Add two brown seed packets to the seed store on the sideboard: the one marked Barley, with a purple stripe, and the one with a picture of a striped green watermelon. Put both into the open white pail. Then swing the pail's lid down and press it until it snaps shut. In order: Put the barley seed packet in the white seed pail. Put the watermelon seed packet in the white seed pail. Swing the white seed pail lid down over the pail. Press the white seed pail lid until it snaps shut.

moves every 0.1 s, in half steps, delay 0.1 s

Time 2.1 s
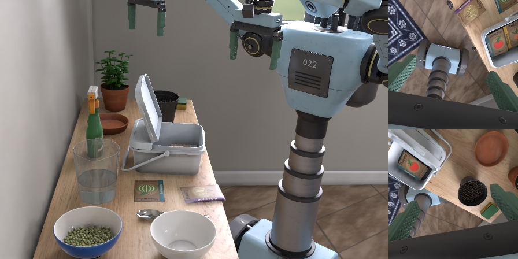C524 R468571597499600500422500562110e504532662 L543574529500600500422500562110e615533518

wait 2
R500500504500502500500
R496500512498504499500
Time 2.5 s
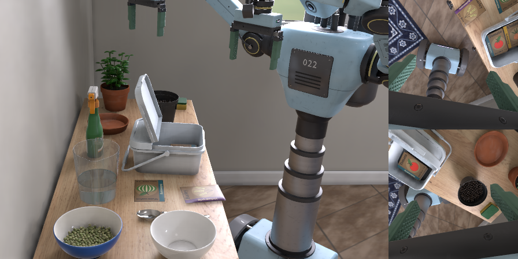C524 R468571597499600500422500562110e504532662 L543574529500600500422500562110e615533518

R496502518498508499500
R496504527498512499500
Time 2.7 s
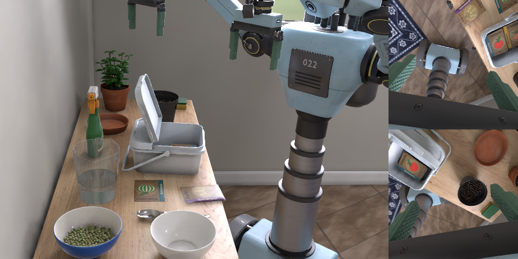C524 R468571599500600499423501564110e504532663 L543574529500600500422500562110e616533518

R495504533496514498500e507506530
R495506538496516496500e508508533
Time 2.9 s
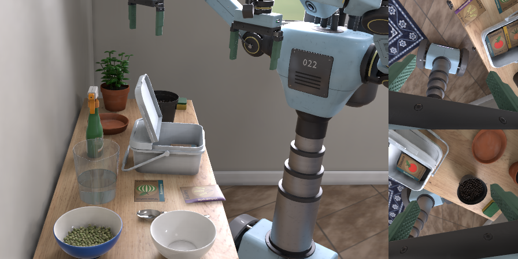C524 R467572602500600498427501568110e504533665 L543574529500600500422500562110e616533518

R496510540496518496500e506514537
R497516543496520496500e505520543
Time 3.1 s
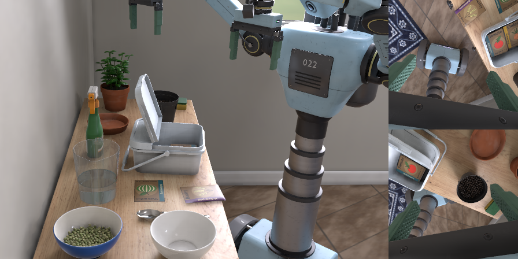C524 R467573606502600496431504572110e505534669 L543574529500600500422500562110e616533518

R499520547495522493500e506524546
R502524546494522490500e505530547
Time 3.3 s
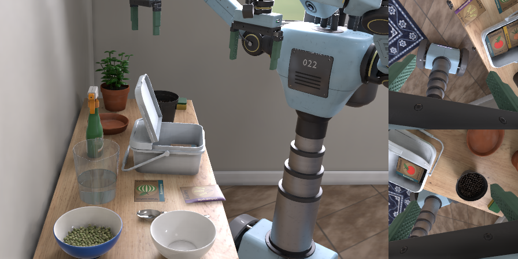C524 R466575611503600494437507578110e505536674 L543574529500600500422500562110e616533518

R505530543492522489500e504536547
R507536539493522487500e504542547
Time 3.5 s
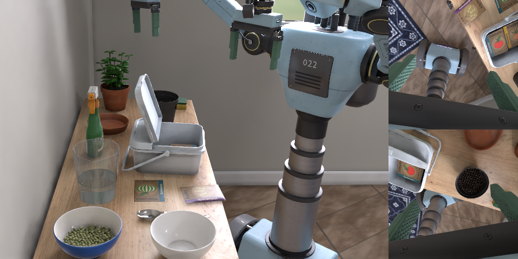C524 R467577616506599490445512582110e506540679 L543574529500600500422500562110e616533518

R511540532494522486500e501548543
R518544522492520485500e498552539
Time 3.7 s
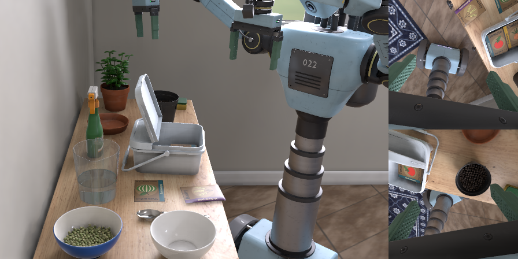C524 R468582621510599486452517586110e506544684 L543574529500600500422500562110e616533518

R523548512491518482500e497558534
R528552503492514480500e492562525
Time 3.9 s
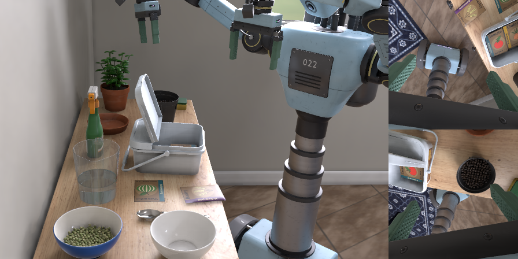C524 R470587623515597482460523589110e506550689 L543574529500600500422500562110e616533518

R531552491494512481500e488564516
R537548480494510481500e485562508
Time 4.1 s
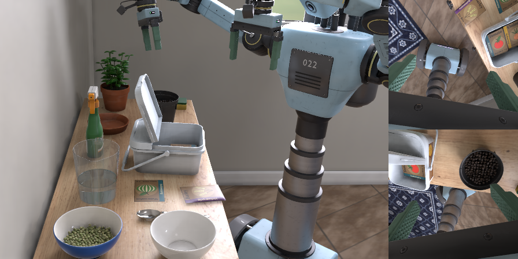C524 R473593623521595478467528590110e505557692 L543575529500600500422500562110e616533518

R542546469494506481500e482562500
R547542459495502482500e475566488
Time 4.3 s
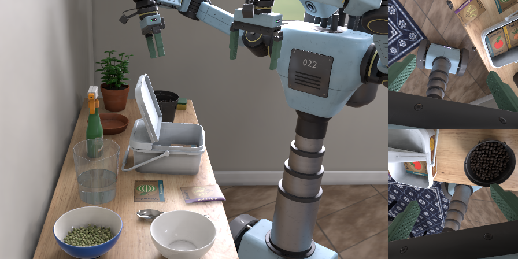C524 R477598620527593474472533590110e504564693 L543574529500600500422500562110e616533518

R551534452497498483500e472560479
R556528445499494484500e472552471
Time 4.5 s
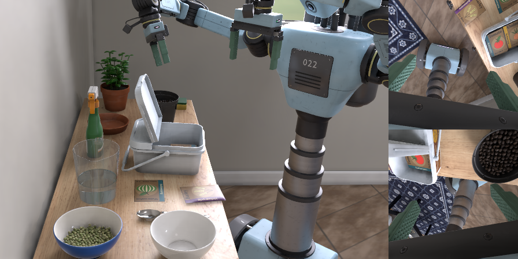C524 R482602615533590473475536590110e502571692 L543574530500600500422500562110e616533518

R561522445502492487500e471544463
R563516444503490490500e470538456 Le500500500
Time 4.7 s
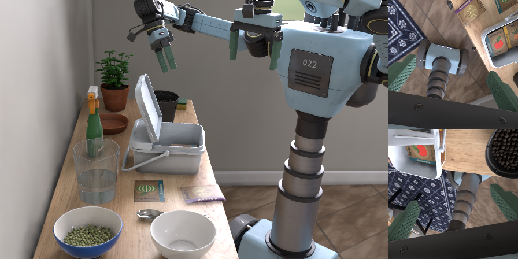C524 R489605609539588474475537589110e498577689 L543575529500600500422500562110e616533518

R563510444504490493500e469528451
R565504445505488498500e470516447 Le500498500
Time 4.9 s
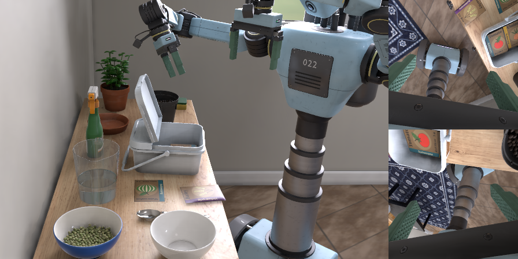C524 R495607603542588476473537589110e495581684 L543574529500600500422500562110e616533518

R566502452506486501500e471506446
R563498460507486504500e474498445
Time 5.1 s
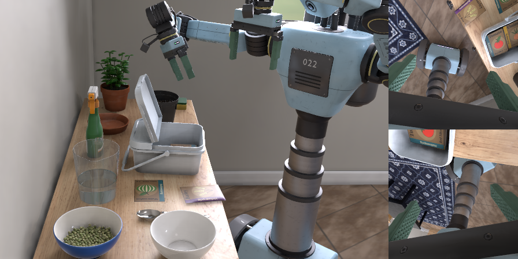C524 R503608597543588481468535588110e492583678 L543575529500600500422500562110e616533518

R559496467511488505500e478490445 Le499498502
R554496473509490509500e482482446 Le499502502
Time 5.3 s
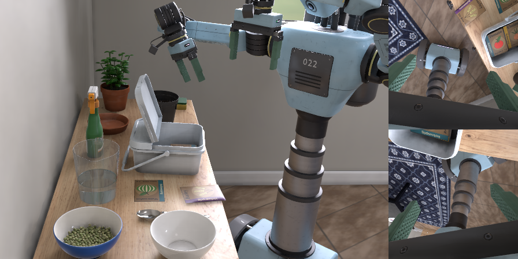C524 R509607593543589486463531588110e489583672 L543574529500600500422500562110e616533518

R550496480510490512500e486478451
R545496486510490512500e489472454
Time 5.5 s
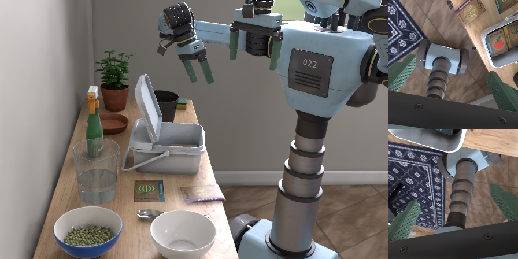C524 R515607590539591491459526587110e487581666 L543575529500600500422500562110e616533518

R538498490509492513500e493468456
R535498493510494516500e494468459
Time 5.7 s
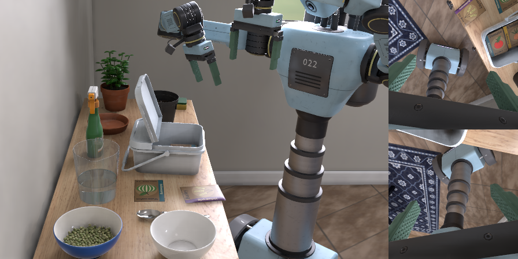C524 R520607588535594497455520587110e485578661 L543574529500600500422500562110e616533518

R529498496508494515500e497468461
R522498500509494513500e499466470
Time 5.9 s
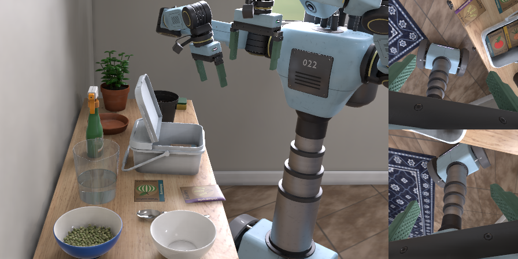C524 R524606588529596501452514586110e485575656 L543574529500600500422500562110e616533518

R517500502507496513500e501470476
R514500503505498512500e503472481
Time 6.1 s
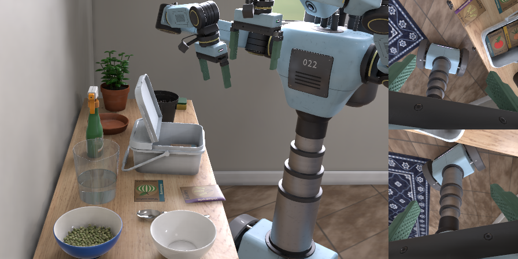C524 R526606588524597505449509586110e484571653 L543575529500600500422500562110e616533518

R512500504505498512500e502476483
R507500504504500509500e503482486
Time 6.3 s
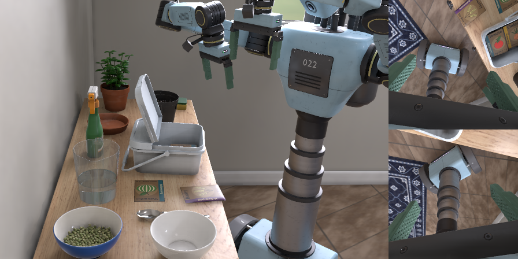C524 R527606588520598507448505586110e485568650 L543574529500600500422500562110e616533518

R505500503504500506500e503486490
R504498502502500505500e501490494
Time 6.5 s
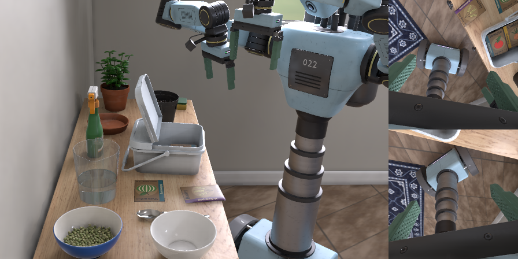C524 R528606588516598508448501586110e485566649 L543574529500600500422500562110e616533518

Re501492498
R500500500
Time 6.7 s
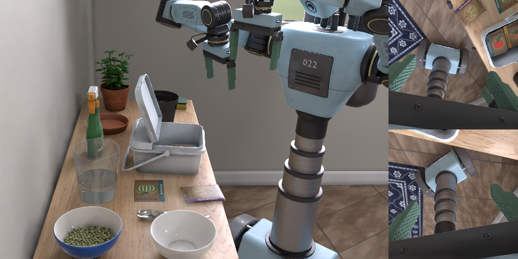C524 R528606588515599509448500586110e485565648 L543574529500600500422500562110e616533518

hold
hold
R498508477500502500492 L504498496
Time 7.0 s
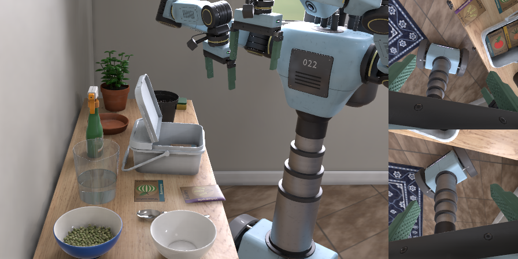C524 R528606588515599509448500586110e485564648 L543574529500600500422500562110e616533518

R496518449499504502500 L511498492
R493528420498506504500 L519496485
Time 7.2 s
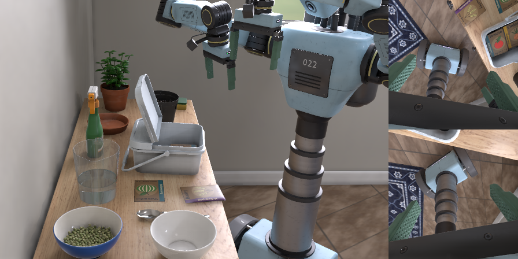C524 R528607587515599509449500586102e485564646 L544574529500600500422500562110e616533518

R490536399497508505500 L526494479
R490540390497510505500 L531492473
